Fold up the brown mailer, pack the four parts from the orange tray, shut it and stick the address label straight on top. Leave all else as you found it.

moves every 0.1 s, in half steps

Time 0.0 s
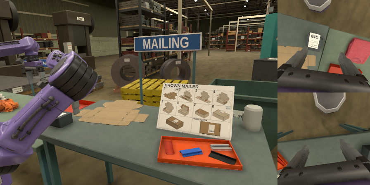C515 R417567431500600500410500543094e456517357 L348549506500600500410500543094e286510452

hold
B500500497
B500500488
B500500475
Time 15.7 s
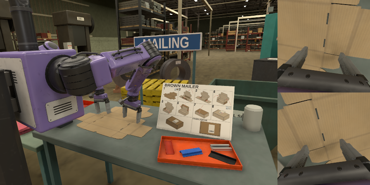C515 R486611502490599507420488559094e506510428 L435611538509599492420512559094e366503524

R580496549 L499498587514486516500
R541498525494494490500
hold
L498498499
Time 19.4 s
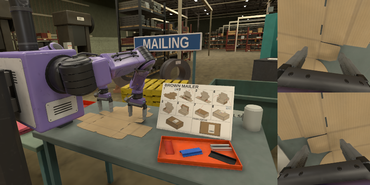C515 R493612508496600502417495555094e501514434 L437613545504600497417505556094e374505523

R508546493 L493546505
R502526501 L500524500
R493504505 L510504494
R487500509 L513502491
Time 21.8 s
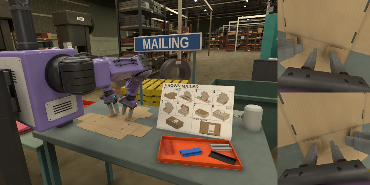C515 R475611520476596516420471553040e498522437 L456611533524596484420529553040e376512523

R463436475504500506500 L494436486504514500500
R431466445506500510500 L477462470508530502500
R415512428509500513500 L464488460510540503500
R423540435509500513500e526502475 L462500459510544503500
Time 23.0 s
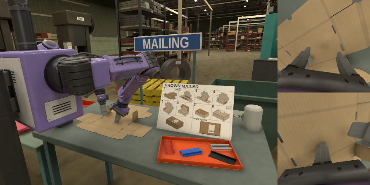C515 R459616507466591524424458550000e505520430 L439605515510599489473513595088e367500523

L471510461512544504515
L471512461512544504500
L471516461509544504500e504496497
L472516462509544504500e505498498
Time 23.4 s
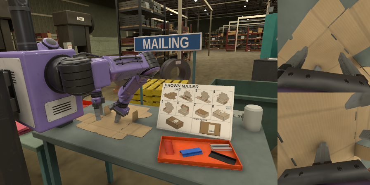C515 R459616507466591524424458550000e505520430 L434607507506600494500506600094e368498522

L472518462510544503500e508498497
L472516462512542504500e511494496
L472518462512542504500
L473518460512542504500
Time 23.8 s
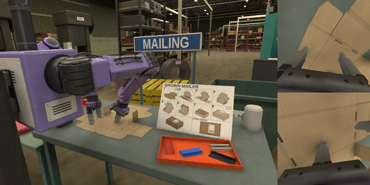C515 R459616507466591524424458550000e506520430 L428610500504600500525499597094e370497522

L472518462512544504500
L474516462510542503500
L483510476505530503500
L493506487
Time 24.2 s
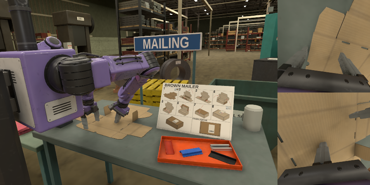C515 R459616507466591524424458550000e505520430 L424613495503600504545495589094e373496521

hold
hold
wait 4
L505500503
hold
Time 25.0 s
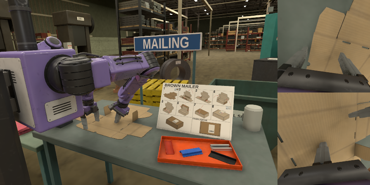C515 R459616507466591524424458550000e506520430 L424613494503600504547495588094e373497521

hold
hold
L500518500502498501500e505516503
L502534501
L505534507
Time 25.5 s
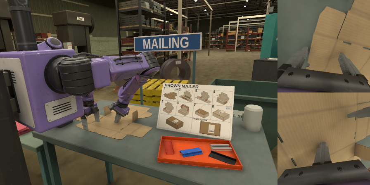C515 R459616507466591524424458550000e506520430 L424615494502600505546494589094e374499521

L513518515
L512506517
hold
hold
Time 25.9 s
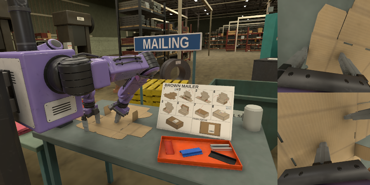C515 R459616507466591524424458550000e505520430 L425617495502600504546496588094e375500521

hold
L508498511
L508494511504498497500
L508492511501498494500
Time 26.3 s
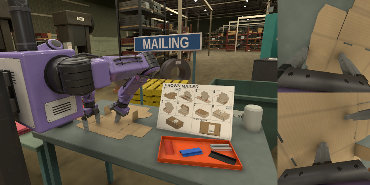C515 R459616507466591524424458550000e506520430 L425617495502600504546496588094e375500521

L508492511496498489500
L506496510492498485500
L507498508491500482500
L507500508491500482500
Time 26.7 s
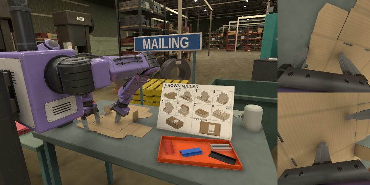C515 R460616507466591524424459551000e506520430 L425616495510599499546496589094e369500523

L507500508491502482500
L512500508494510486500
L517498506499520488500
L518496504506528492500e492504503
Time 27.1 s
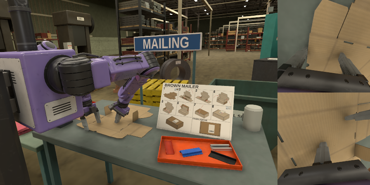C515 R460616507466591524424459551000e506520430 L426616495517598494552495585094e364502524

L517490502512530490500
L512480504517520488500
L510468507520508483500
L511458514521498481500
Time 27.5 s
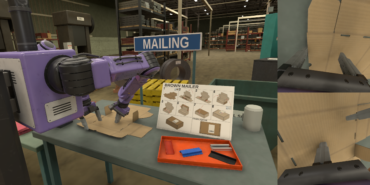C515 R460616507466591524425458551000e506520430 L427612495524597502560484578094e362501524

L512456517520496483500
L511466514
L510480512507498495500
hold
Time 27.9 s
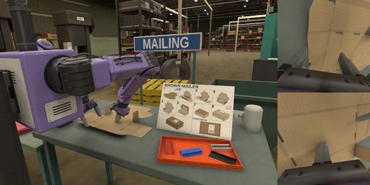C515 R460616507467591524425459551000e506519430 L427607496529595509558475578094e358499524

hold
L508498506501500498500
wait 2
L515486519500500504500
L522474531500498513486
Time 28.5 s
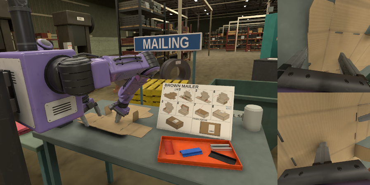C515 R460616507467591524424459551000e506519430 L428607497528596508558476578094e358499524

L529468544500494522500
L536476549497492528472
L537490552496488530500e554486487
L532500552497486528479
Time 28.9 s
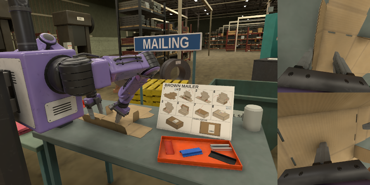C515 R460616507467591525425459551000e505519430 L432603504511599507557488581046e367492520

L527510545500490518500
L522518536
L521528535501498503500
L521530535
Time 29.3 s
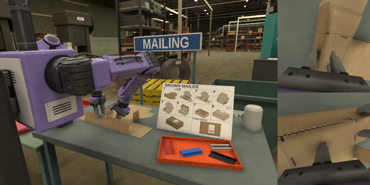C515 R460616507467591525425459551000e505519430 L436605509505600507555492583040e372494520

L517526529
L509512513
L494480490499500502500
L482454473496498503500
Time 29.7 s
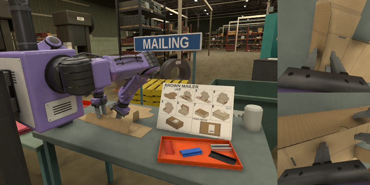C515 R460616507467591524425459551000e506519430 L437607511504600507555492583040e373496520

L476446468495484502500e470460492
L476458472495468502500e476462490
L478470478497456501500e486468488
L478476478497452501540
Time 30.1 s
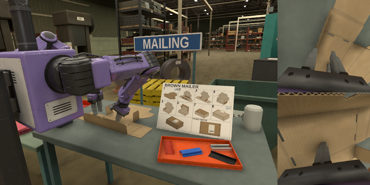C515 R460616507467591524425459551000e506519430 L432598505503600505539495592040e369489519

L476482477497452501540
L473486478497452501540
L470492480497452501522
L470496480497452501500
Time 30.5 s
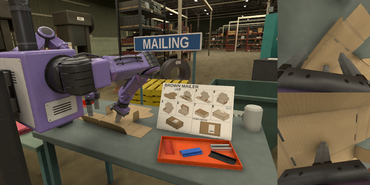C515 R460616507467591524425459551000e506519430 L427596501501600504511496599094e368483516

L467502481497452501500e492478489
L467504481497454501500
L464504482497454501500
L464504482497454501500
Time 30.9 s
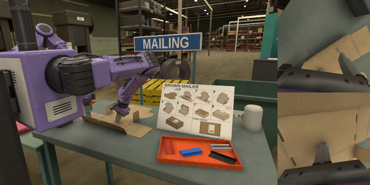C515 R460616507467591524425459551000e506519430 L421596497500600503483497598094e367479514

L464504482498452499500
L464504482498452499500e494480486
L464502482498452499500
L464504482497454501500
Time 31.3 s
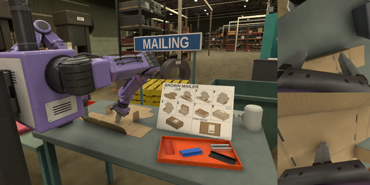C515 R460616507467591524425459551000e506519430 L415596494501600502455499589094e366475511

L467504481496454500500
L469504482497456501500
L479502489497468501500
L488502496
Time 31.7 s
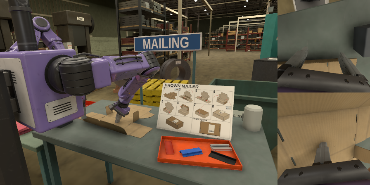C515 R460616507467591524424459551000e506519430 L409597491500600501435500576094e367471507

hold
hold
hold
L503540513500510500500e524528519
L505574525500520500500e542552532
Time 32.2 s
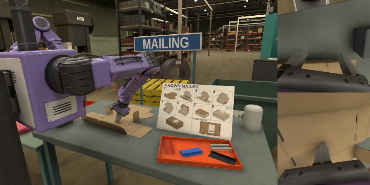C515 R460616507467591524424459551000e506519430 L409597491500600500435500576094e367472508

L522568549500532500500e528560538
L542528568500540500500e494548535
L551498577500546500500
L547494571500548500500
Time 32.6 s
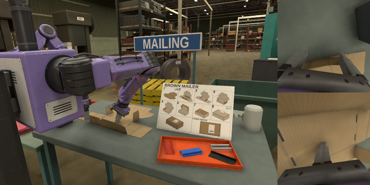C515 R460616507467591524424459551000e506519430 L414605500500600500453499588094e369481514

L550500552498550499500
L559500530500548500500
L567500500501538498500
L572500476501526498460e547516496
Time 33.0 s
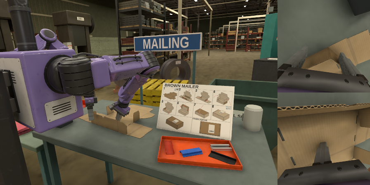C515 R461616507467591524424459551000e506519430 L423605507499600500479500598094e370487517

L552502468501514498460
L532500476501506498460
L513502488499502497483
L506500496498500499500
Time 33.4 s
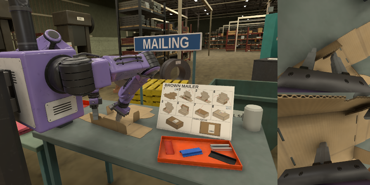C515 R461616507467591524424459551000e506519430 L430605502500600501485499599045e376488516

hold
L503500504500500500490
L503500504500500500490
L499502502498498499495
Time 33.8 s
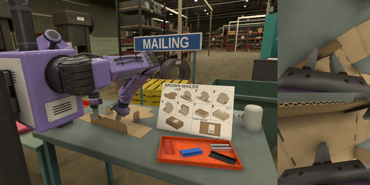C515 R460616507467591524424459551000e506519430 L430605502500600501486499599037e376488516

hold
hold
hold
L501496503499496502540
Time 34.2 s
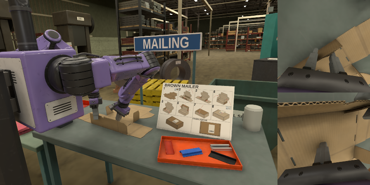C515 R460616507467591524424459551000e506519430 L430605502500600501487499599037e376488516

L499462502499496502540
R497516496496498498500 L499430506498494499540
R504478493494494495500 L501426521491484496517
R512436486491490487500 L508450533486472493500e436498515
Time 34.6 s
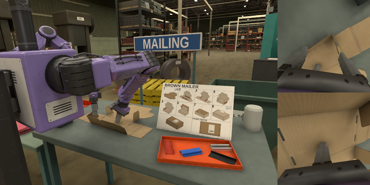C515 R460616506467592523424460551000e505518430 L430596503501600500483500599094e370483515

R527400473489486481500 L525482535480462490500e461522521
R541388458488486479540 L544498524481460488460e490530520
R539404435488486479540e515414456 L562510511481458488460e514534516
R527426420488488479540e511420456 L572516505481460488460e524538514
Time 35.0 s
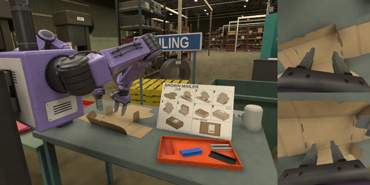C515 R466598498478596514415474546053e507503426 L437594508509599488458515590053e366487518

R497458403488488479540e499428466 L569528505481458488460
R471484394487488478539e486432479 L559538507480458486461
R449504383487486478500 L546552507480458486500
R440510378487486478500 L535564506480458486500
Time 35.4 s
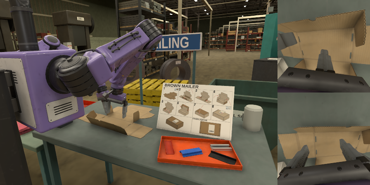C515 R462595480490599506409488541094e506491421 L448601509521596480439528574000e371495521

R439514376488486479500e453440512 L527570505481460488500
R446512381488488480500e451450518 L523570503481460488500
R462510416491492487500 L516564504487470491500
L509560504492480494500
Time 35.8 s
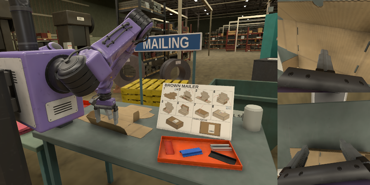C515 R453597462500600501406500535094e498482423 L451613509531592476427539556000e372504523

L499550506497490496500
L495542506
L495528506
hold
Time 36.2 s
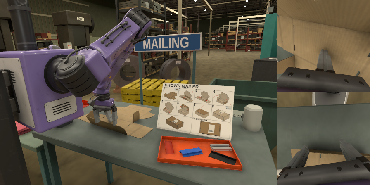C515 R452596461500600500406500535094e497481424 L451616510534591476427541554000e373508524

hold
hold
R502502505
L496526504501500503500
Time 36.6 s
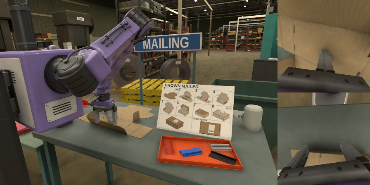C515 R452597461500600500406500535094e497482424 L451616510534591476427542554000e372509524

hold
R503500508
hold
hold
